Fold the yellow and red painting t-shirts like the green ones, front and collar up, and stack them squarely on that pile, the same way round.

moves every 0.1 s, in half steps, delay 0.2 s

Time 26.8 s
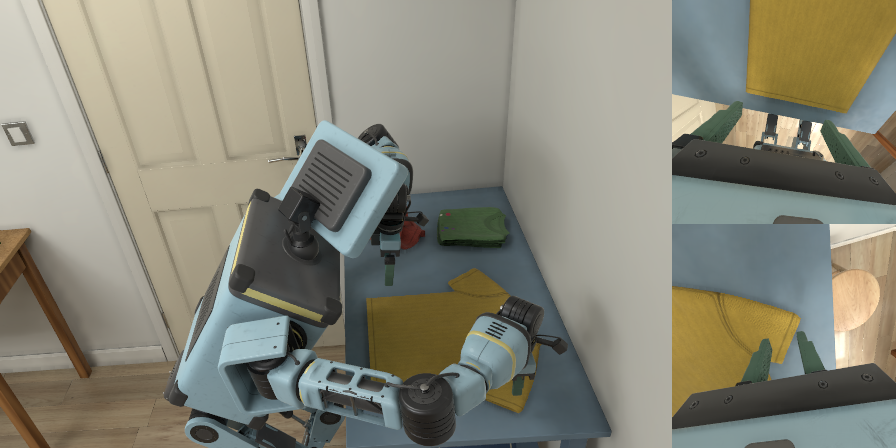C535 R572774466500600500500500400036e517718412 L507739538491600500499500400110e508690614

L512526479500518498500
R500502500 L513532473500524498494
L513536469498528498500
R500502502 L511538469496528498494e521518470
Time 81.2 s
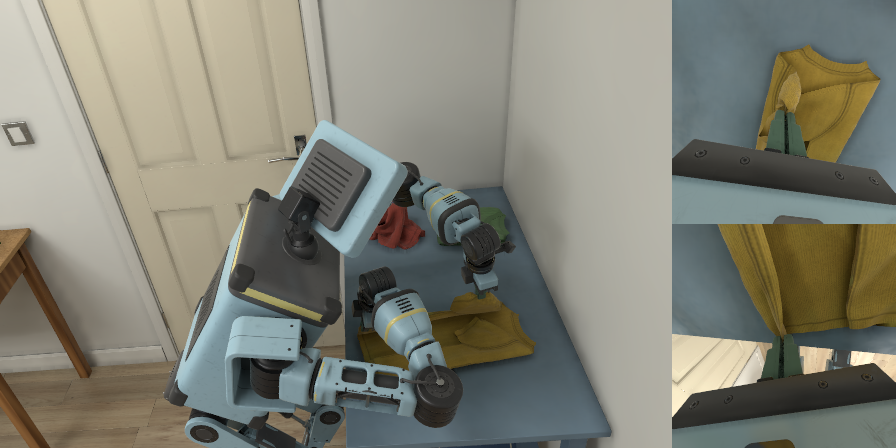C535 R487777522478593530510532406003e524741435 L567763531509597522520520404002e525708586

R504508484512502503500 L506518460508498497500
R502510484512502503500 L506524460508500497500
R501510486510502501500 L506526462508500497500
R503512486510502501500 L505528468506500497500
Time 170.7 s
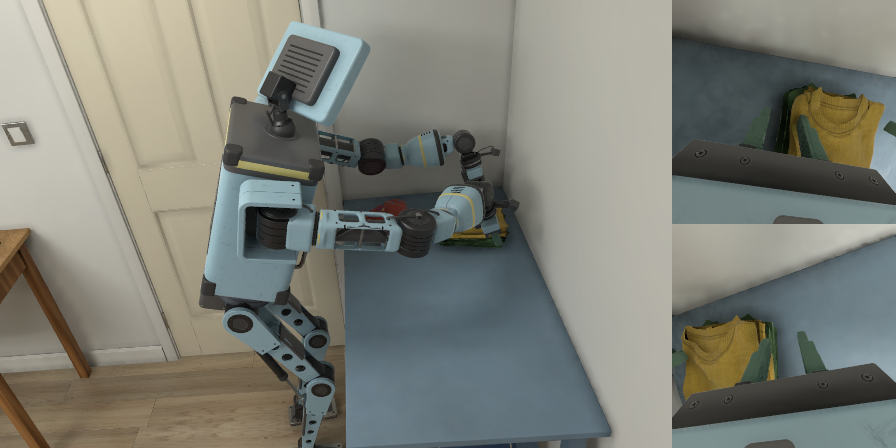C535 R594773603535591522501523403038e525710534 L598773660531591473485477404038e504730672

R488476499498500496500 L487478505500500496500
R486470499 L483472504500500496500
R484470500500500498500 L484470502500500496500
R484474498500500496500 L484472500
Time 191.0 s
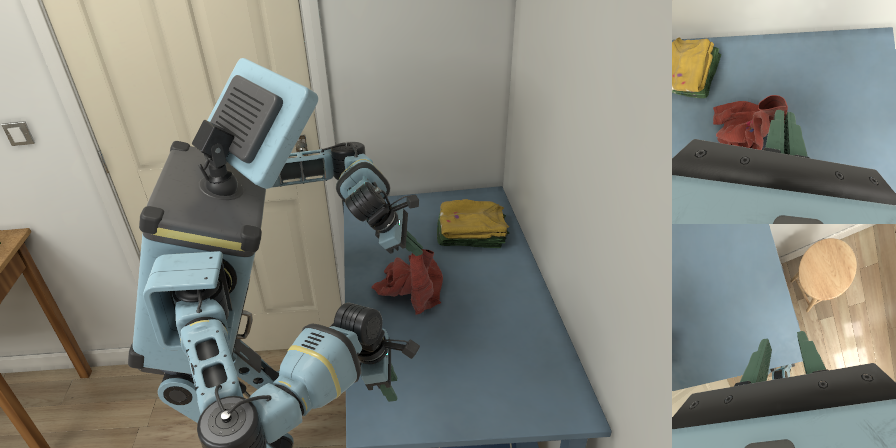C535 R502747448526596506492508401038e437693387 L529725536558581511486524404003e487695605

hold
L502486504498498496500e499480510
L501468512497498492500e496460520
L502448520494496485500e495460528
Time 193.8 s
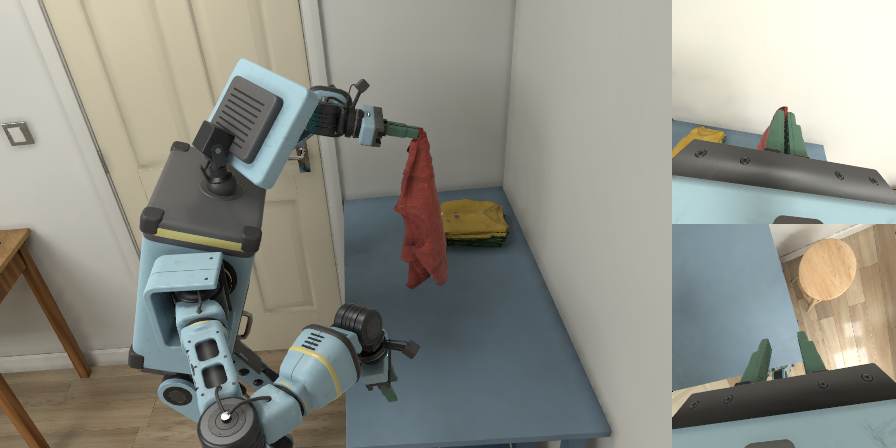C535 R502747448526596506492508401038e437693387 L530647546596526500500500400003e477658618

hold
hold
hold
hold
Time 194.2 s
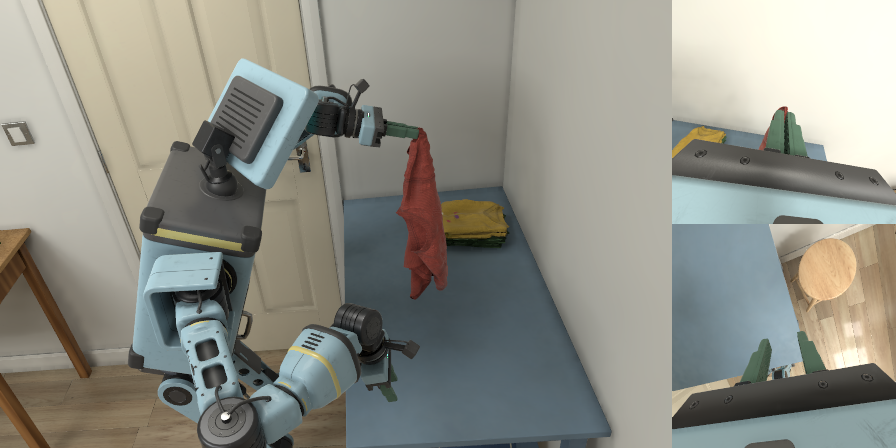C535 R502747448526596506492508401038e437693387 L530647546596526500499500400003e477658618

hold
hold
hold
hold
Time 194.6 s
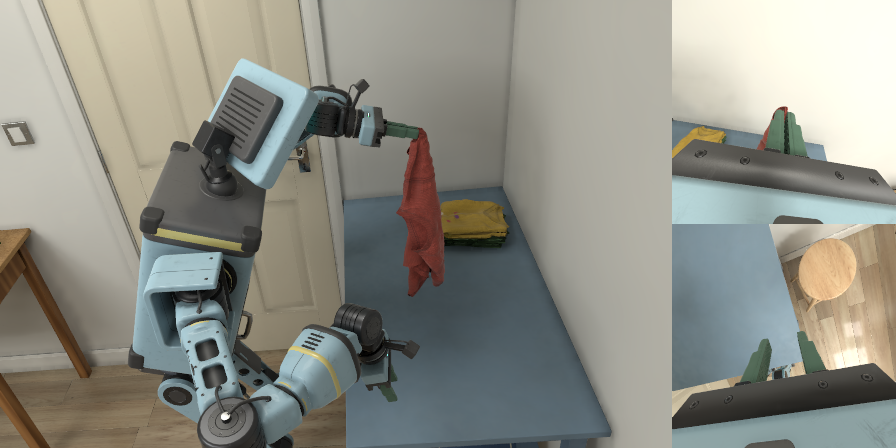C535 R502747448526596506492508401038e437693387 L530647546596526500499500400003e477658618

hold
hold
hold
hold
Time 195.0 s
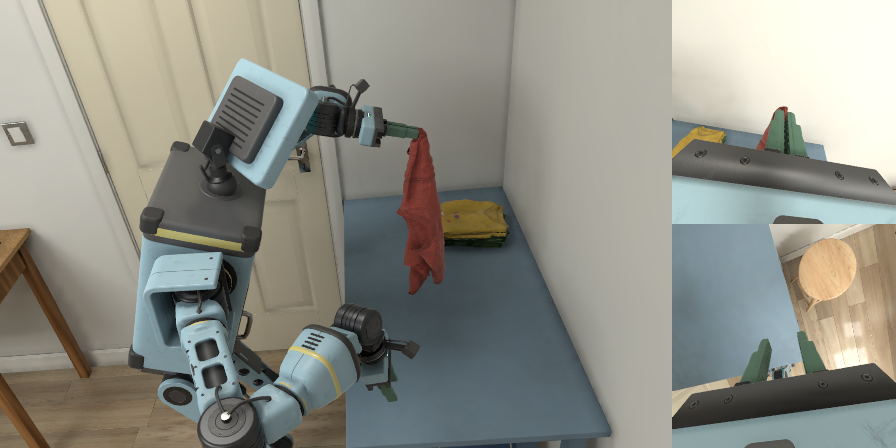C535 R502747448526596506492508401038e437693387 L530647546596526500499500400003e477658618

hold
hold
hold
hold
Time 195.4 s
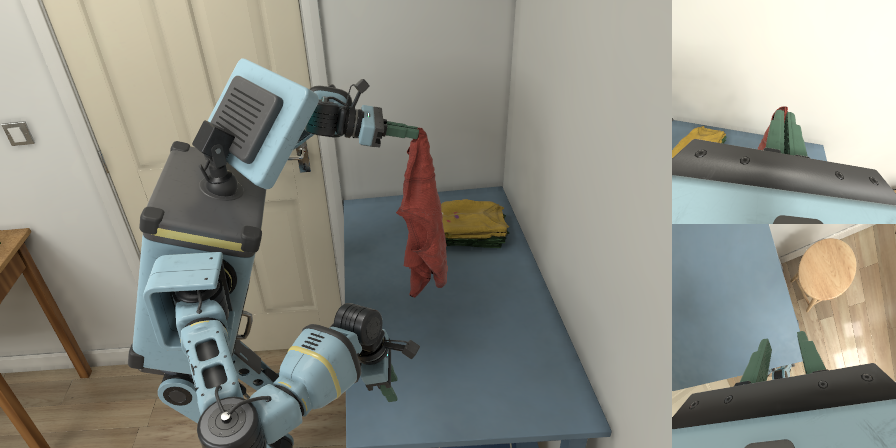C535 R502747448526596506492508401038e437693387 L530647546596526500499500400003e477658618

hold
hold
hold
hold
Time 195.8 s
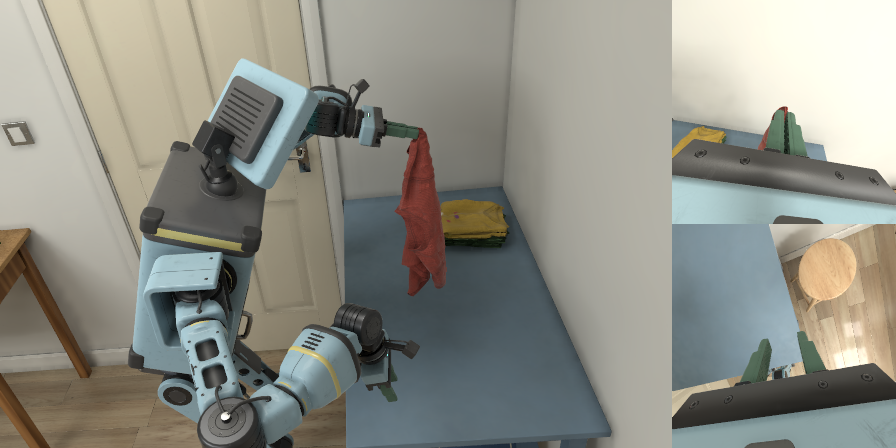C535 R502747448526596506492508401038e437693387 L530647546596526500499500400003e477658618

hold
hold
hold
hold
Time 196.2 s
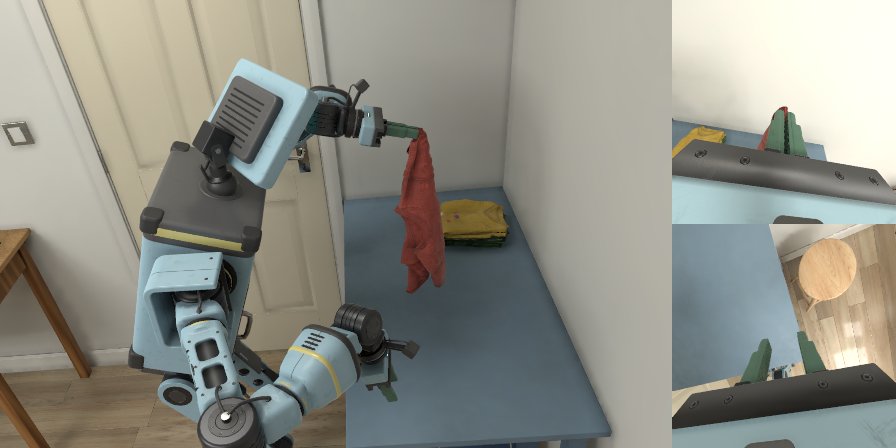C535 R502747448526596506492508401038e437693387 L530647546596526500499500400003e477658618

hold
hold
hold
hold
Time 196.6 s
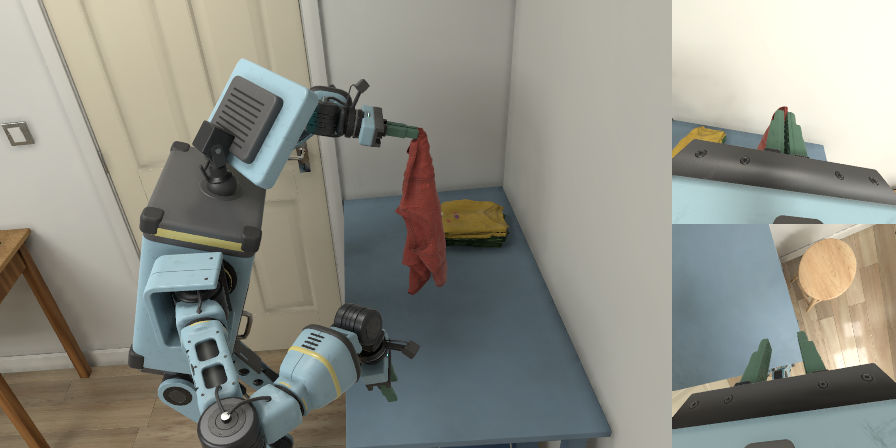C535 R502747448526596506492508401038e437693387 L530647546596526500499500400003e477658618

hold
hold
hold
hold
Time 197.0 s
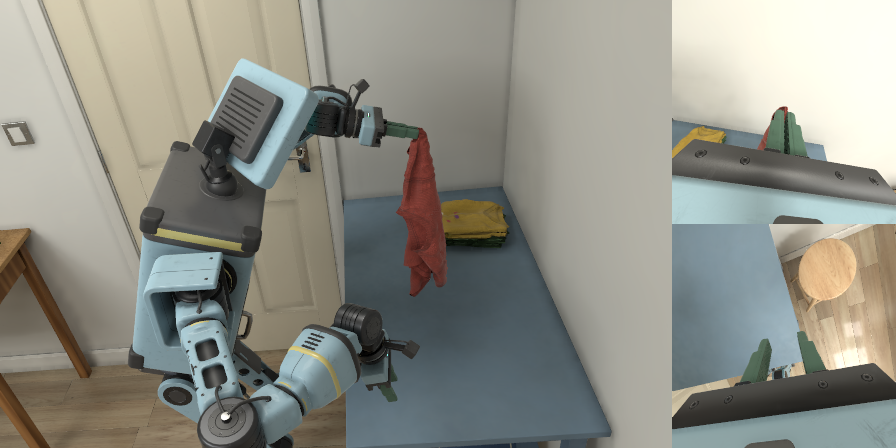C535 R502747448526596506492508401038e437693387 L530647546596526500499500400003e477658618

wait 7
L502500500 B499500500
L506500501 B498500500
L508500501 B496500499
L510500503 B494500499
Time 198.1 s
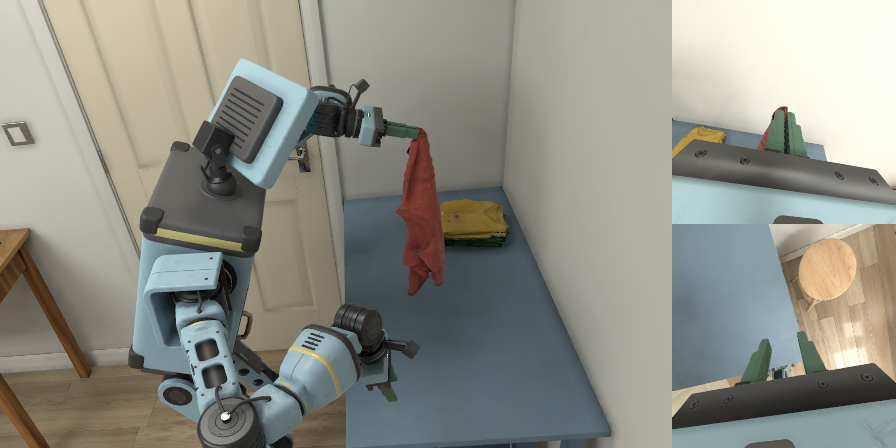C535 R502747448526596506492508401038e437693387 L530647546596526500499500400003e477658618

L514500503 B493500499
L518498504 B491500499
L522500504498498500500 B490500498
L522500504 B489500498
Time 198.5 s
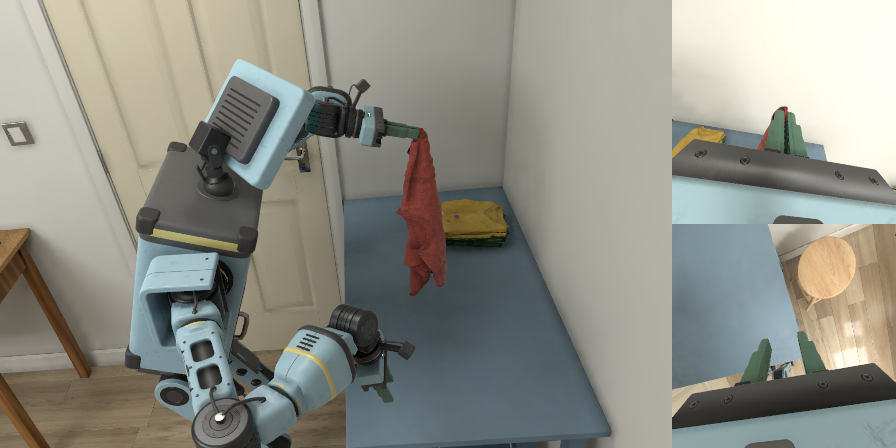C535 R499747447526596506492508401038e433693386 L530647546596526499499500400003e474659618

L524500505 B488499498
L525500507 B486499498
L528498505 B485500498
L527498507500498498500e500500500 B485500497
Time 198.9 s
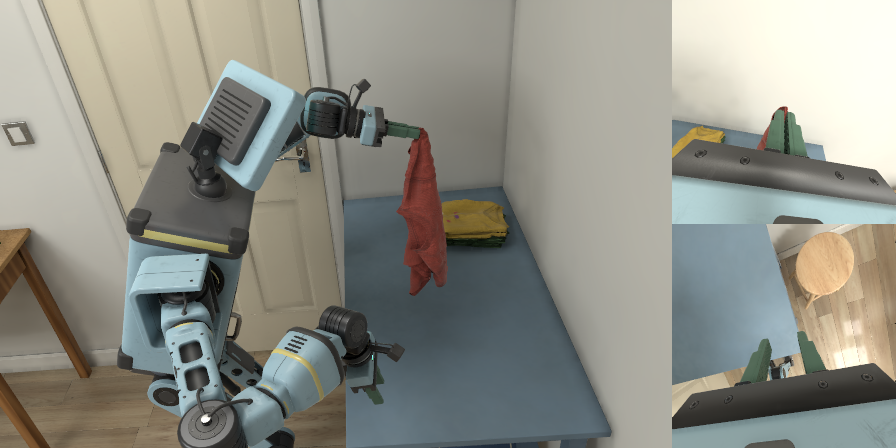C535 R494747447526596506491508401038e429693386 L531647546596526499499500400003e471660617

L529500509e500500500 B485500497
L531500507e502502496 B484499498
L534502506e502504498 B484499498
L530500505 B484500497
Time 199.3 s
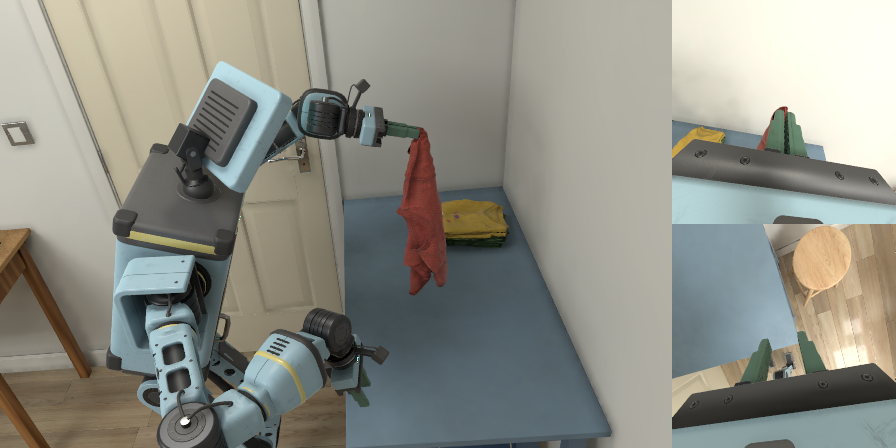C535 R486747445526596506490508401038e419693385 L530647546597526500500500400003e464661616

L529500507500498500500 B484500497
L531498507 B485499498
L530500505 B485499498
L528500503 B486500498
